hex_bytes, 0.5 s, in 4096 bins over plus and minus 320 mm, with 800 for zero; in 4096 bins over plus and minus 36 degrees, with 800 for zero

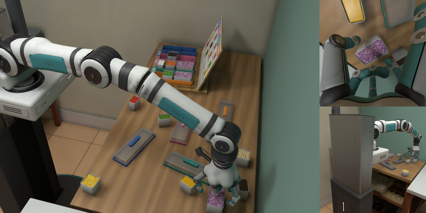R 207 888 638, 5 100 -1, 97 -5 -24, 79, tips 0 -57 146, 110 -36 130, 25 35 146, -25 35 147, 20 7 94. Base. Camera 954, 1 64 77, 100 -2 0

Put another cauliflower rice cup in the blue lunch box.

8017FB86C8008008007EA800800800800800800800800800800800800800800800800800800
